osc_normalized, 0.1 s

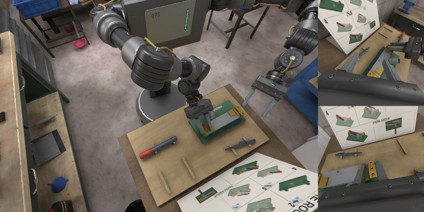R 562 16 88, 80 12 -58, 15 -99 -1, 28. L 569 207 171, 48 -67 -57, -82 -58 -1, 70. Camera 719 -231 752, -45 12 -89, 32 95 -4

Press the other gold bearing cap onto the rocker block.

[0.000, 0.000, 0.000, 0.000, 0.000, 0.000, 0.49, 0.000, 0.000, 0.000, 0.000, 0.000, 0.000, -0.28]
